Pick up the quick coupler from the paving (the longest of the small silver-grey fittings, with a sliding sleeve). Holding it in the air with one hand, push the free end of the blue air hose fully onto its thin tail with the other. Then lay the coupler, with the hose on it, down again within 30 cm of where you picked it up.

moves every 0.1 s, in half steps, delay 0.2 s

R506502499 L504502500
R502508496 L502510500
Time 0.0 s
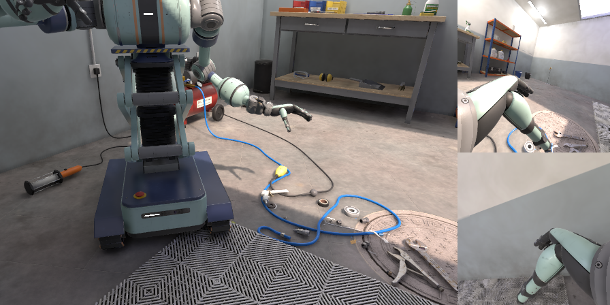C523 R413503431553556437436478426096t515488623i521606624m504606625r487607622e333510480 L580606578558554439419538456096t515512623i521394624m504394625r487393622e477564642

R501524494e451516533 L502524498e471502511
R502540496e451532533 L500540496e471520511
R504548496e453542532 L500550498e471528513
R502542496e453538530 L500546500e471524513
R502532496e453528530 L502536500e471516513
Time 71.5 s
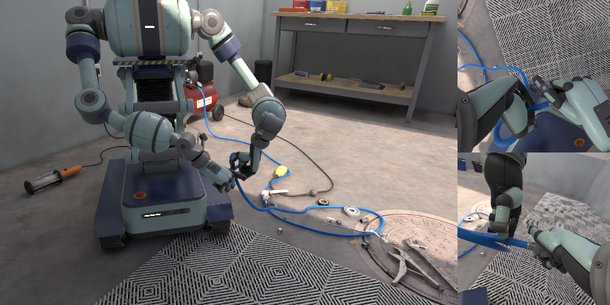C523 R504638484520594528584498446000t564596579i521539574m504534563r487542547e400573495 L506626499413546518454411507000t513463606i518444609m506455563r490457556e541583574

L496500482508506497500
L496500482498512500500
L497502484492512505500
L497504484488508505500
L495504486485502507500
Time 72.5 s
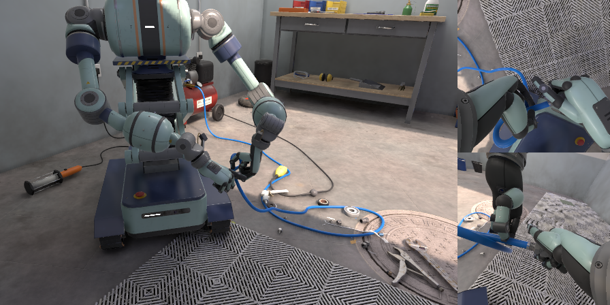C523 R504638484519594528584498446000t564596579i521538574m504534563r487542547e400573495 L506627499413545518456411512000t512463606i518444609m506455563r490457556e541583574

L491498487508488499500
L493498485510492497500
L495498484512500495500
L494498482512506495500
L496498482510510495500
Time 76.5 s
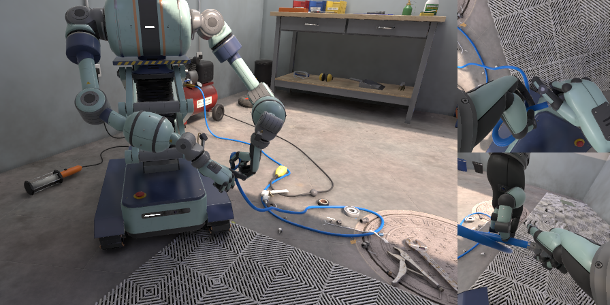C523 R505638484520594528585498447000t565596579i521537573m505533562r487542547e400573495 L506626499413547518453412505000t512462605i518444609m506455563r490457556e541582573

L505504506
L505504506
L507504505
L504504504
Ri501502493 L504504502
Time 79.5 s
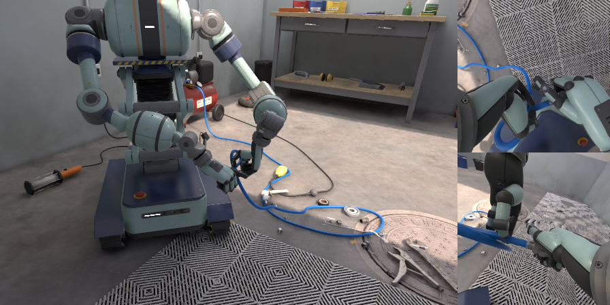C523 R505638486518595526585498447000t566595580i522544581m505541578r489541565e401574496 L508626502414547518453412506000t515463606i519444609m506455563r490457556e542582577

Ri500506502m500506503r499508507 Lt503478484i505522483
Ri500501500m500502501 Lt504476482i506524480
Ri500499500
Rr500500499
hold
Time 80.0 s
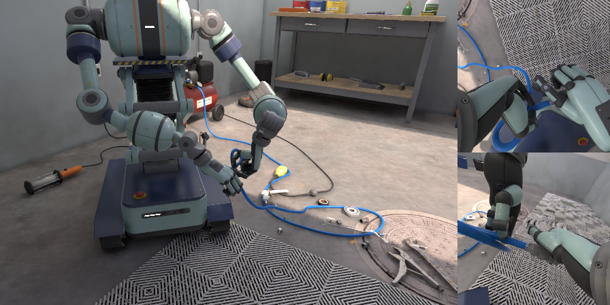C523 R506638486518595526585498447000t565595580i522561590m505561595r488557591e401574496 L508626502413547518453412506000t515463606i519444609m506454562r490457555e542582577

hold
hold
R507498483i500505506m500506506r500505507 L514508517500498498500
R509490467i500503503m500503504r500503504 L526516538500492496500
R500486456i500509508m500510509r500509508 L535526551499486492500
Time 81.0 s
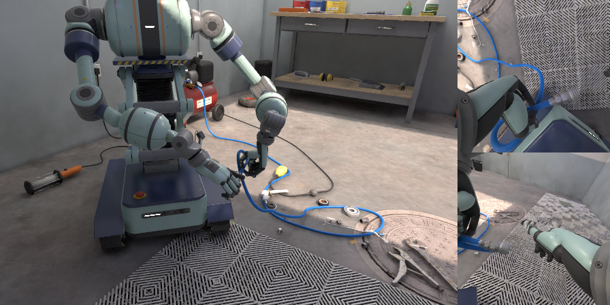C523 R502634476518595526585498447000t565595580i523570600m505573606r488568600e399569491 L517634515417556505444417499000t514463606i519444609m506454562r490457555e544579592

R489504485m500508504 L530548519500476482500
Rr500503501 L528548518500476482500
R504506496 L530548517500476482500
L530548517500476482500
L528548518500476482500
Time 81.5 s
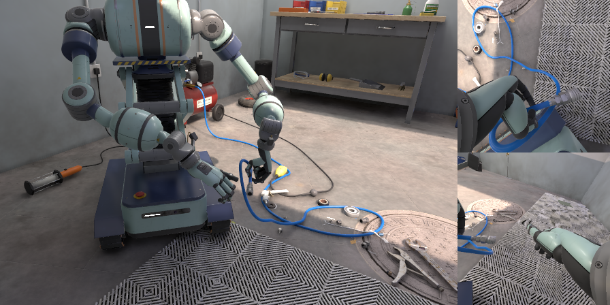C523 R497633472518595526585498447000t565595580i523580605m505584611r487578606e395568488 L525646520428569488433427484000t514463606i519444609m506454562r490457555e542579600

L528550518500476482500
L528550518498474482500
L528550516498476482500e482502528
L526550518500476482500
L522550516500476482500
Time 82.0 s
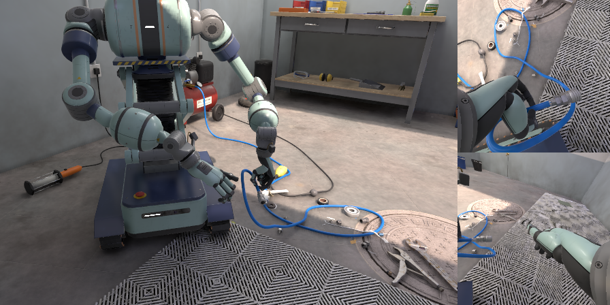C523 R497633472518595526585498447000t565595580i523580605m505584611r487578606e395568488 L531657524443578475428438470000t514463606i519444609m506454562r490457555e536582605

L520552516501476484500
L519550514501476484500
L517548513501478484500
L513546511501478484500
L511544509501480486500
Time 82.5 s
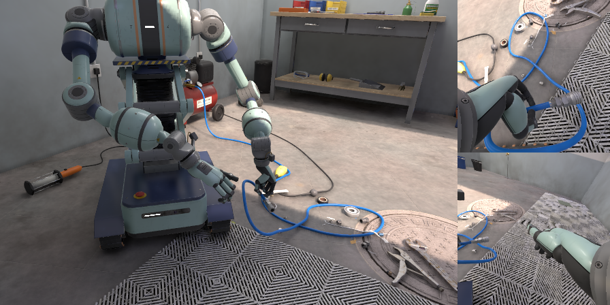C523 R497633472518595526585498447000t565595580i523580605m505584611r487578606e395568488 L538669528463586464428449454000t513463606i519444609m506454562r490457555e529586606

L511540507501482486500
L511534507501484488500e481506510
L509530505499486490500
L507528505499490492500
L505526506501492494500
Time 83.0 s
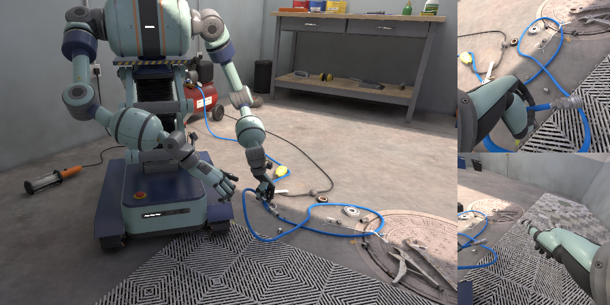C523 R497633472518595526585498447000t565595580i523580605m505584611r487578606e395568488 L542679530482590459431459440000t512463606i519444609m506454562r490457555e521591604

L502516502502494496500t509474482i506526479
hold
hold
hold
hold
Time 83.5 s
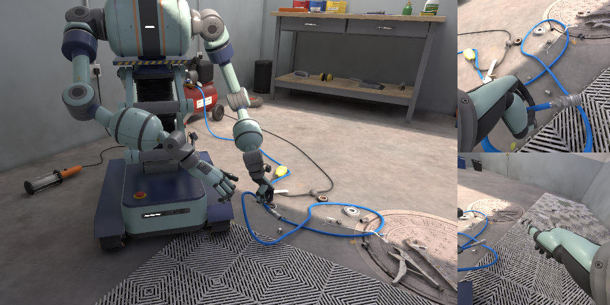C523 R497633472518595526585498447000t565595580i523580605m505584611r487578606e395568488 L542683531488590459433462436000t513463606i518444609m506454562r490457555e518592602

hold
hold
hold
L498524504500494496500
L497540508499488494500
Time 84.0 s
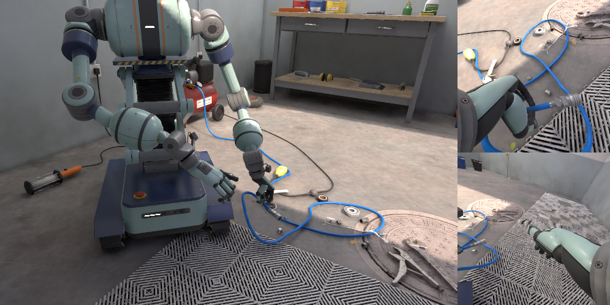C523 R497633472518595526585498447000t565595580i523580605m505584611r487578606e395568488 L542683531488590459433462436000t513463606i518444609m506454562r490457555e518592602

L491554511499484492500
L493558511499482490500
L489558511499482490500
L491556511499484492500
L493554511501486494500
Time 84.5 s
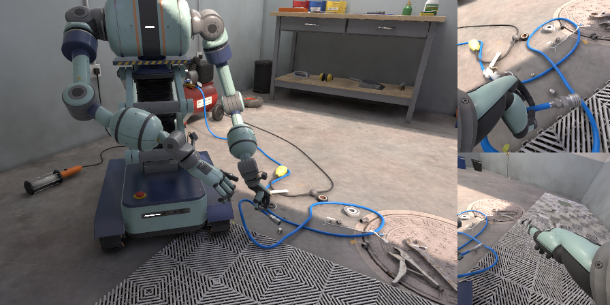C523 R497633472518595526585498447000t565595580i523580605m505584611r487578606e395568488 L541692533498591458438466429000t513463606i518444609m506454562r490457555e512596598

L497552506501488494500e465510489
L498548504502492496500e471508491
L500546504500496498500
L506542501500498498500
L506540501
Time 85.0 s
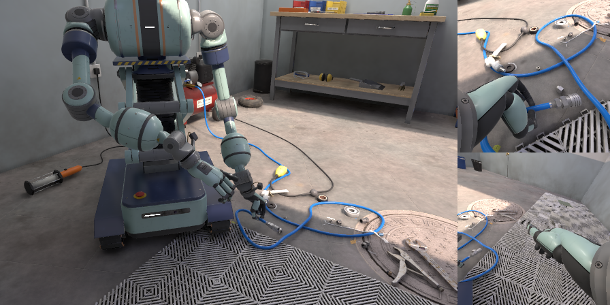C523 R497633472518595526585498447000t565595580i523580605m505584611r487578606e395568488 L540705536509591458445469422000t513463606i518444609m506454562r490457555e504599588

L504534498
L504530498
L504524498
L504518500
L504516498
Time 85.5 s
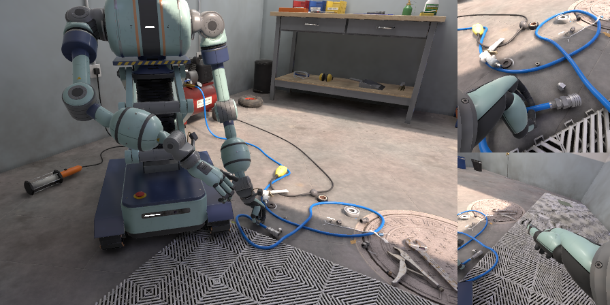C523 R497633472518595526585498447000t565595580i523580605m505584611r487578606e395568488 L541711536510590458445470422000t513463606i518444609m506454562r490457555e504599579

L504516498
L502516498
hold
hold
hold
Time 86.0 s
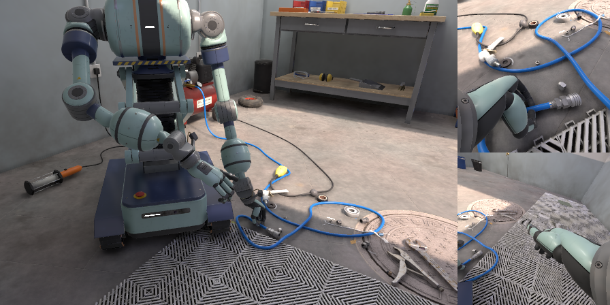C523 R497633472518595526585498447000t565595580i523580605m505584611r487578606e395568488 L541712536510590458445470422000t513463606i518444609m506454562r490457555e504599577

hold
hold
L502512500
hold
L502512500
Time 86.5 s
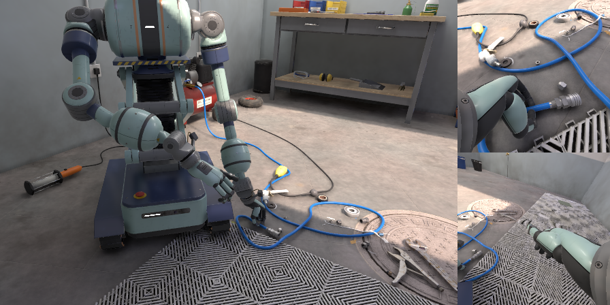C523 R497633472518595526585498447000t565595580i523580605m505584611r487578606e395568488 L541712536510590458445470422000t513463606i518444609m506454562r490457555e504599577

hold
hold
hold
L507510493500498502500
L515506489
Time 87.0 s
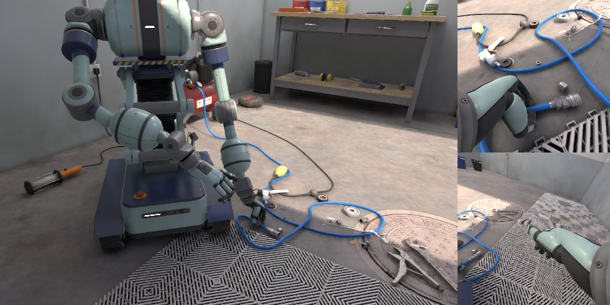C523 R497633472518595526585498447000t565595580i523580605m505584611r487578606e395568488 L541712537510590459445470422000t513463606i518444609m506454562r490457555e504599577

L520504482500496502500
L524508482502496502500
L522514482502496502500
L519518484
L511522491500498502500
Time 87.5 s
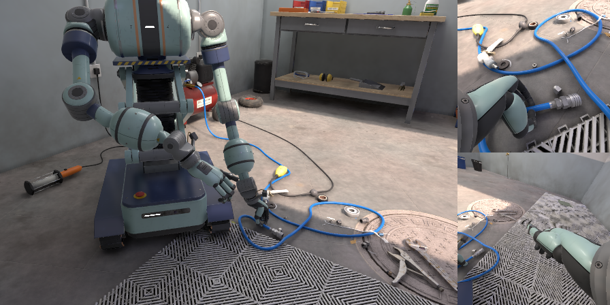C523 R497633472518595526585498447000t565595580i523580605m505584611r487578606e395568488 L545711534509591460448470420000t513463606i518444609m506454562r490457555e506598575

L508524497
L506524499502498500500
L504524502
hold
hold
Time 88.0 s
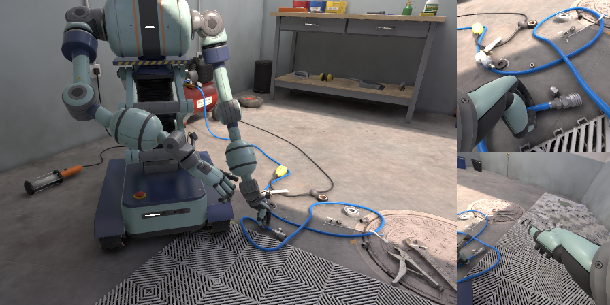C523 R497633472518595526585498447000t565595580i523580605m505584611r487578606e395568488 L546712533509591460450470419000t513463606i518444609m506454562r490457555e508597568

hold
hold
L504522500
hold
L504522498
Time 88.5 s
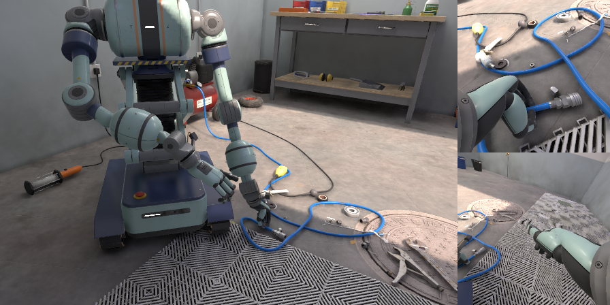C523 R497633472518595526585498447000t565595580i523580605m505584611r487578606e395568488 L546713533510591460450470419000t513463606i518444609m506454562r490457555e508597567

hold
hold
hold
L504520496t504486492i503515491
Lt500501500i500501500
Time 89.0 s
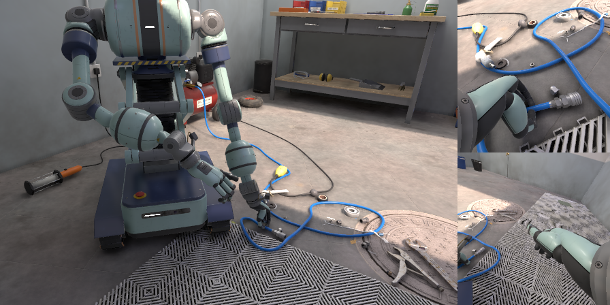C523 R497633472518595526585498447000t565595580i523580605m505584611r487578606e395568488 L546713533510591460450470419000t513462606i518444609m506454562r490457555e508597566

Li500499500
hold
Lt500500499i500499500
Lt501501500i500499500
Lt500505500i499495499m500500501r500500501
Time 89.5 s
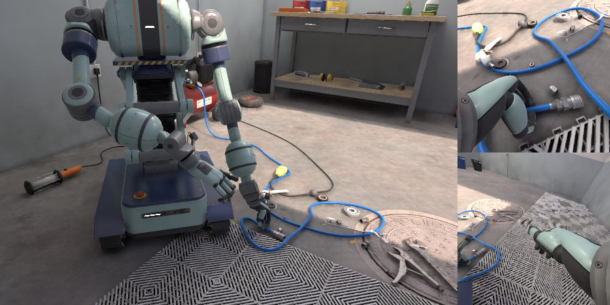C523 R497633472518595526585498447000t565595580i523580605m505584611r487578606e395568488 L546713532510591460450470419001t512465607i518442610m506454562r490457555e508597566

Lt503509501i499491498m500501505r500502505
Lt504508500m500502507r500503506
Lt504503500i500496499m500502507r500503507
Lt502499500m500501507r500501506
Lt501498500
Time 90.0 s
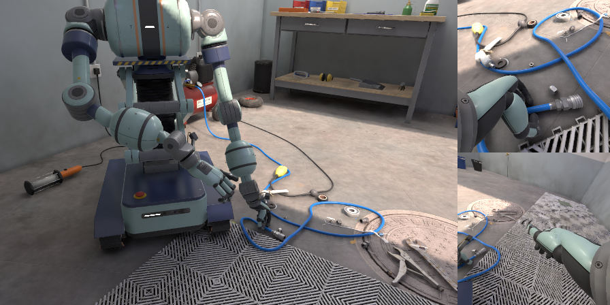C523 R497633472518595526585498447000t565595580i523580605m505584611r487578606e395568488 L546713532510591460450470419013t516473607i518435608m506456568r490460560e508597566

L506506495500504500500t500504500i499494500
L506484495500508500500t500506500i499492500m500500501
L506472497500516500500t500503500i499497500m500500501r500500501
L510468495498524500500t500504500i500497500
L513474493498530500500i500498500
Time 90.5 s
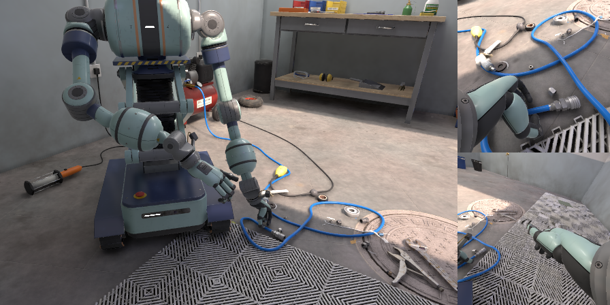C523 R497633472518595526585498447000t565595580i523580605m505584611r487578606e395568488 L547709532508591460447470421019t517476607i517428608m506457574r490460565e507598572

L513484491500532500500t498507500i499494500e523490576
L515494491500532500500t499502500i499498500e527488560
L515500493498532500500t499504500i499497500
L517502492498532502500
L517502492500532502500t499506503i499495503
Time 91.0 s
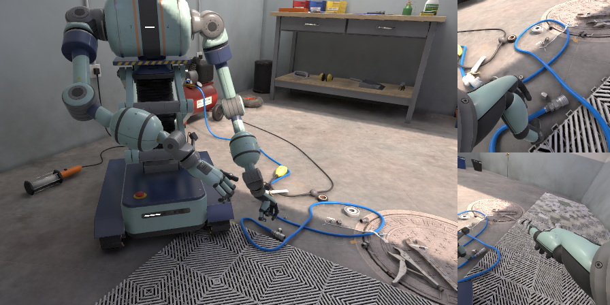C523 R497633472518595526585498447000t565595580i523580605m505584611r487578606e395568488 L549702531497591459427470438026t516481607i516424608m506457574r490460566e512597587

L519502490500532500500t500503501i500498501
L517504492500532500500t499505505i499495505
L517506492498532500500t500503504
L518506494498530500500t500506509i500494509
L514506495500528500500t500502503i500498503
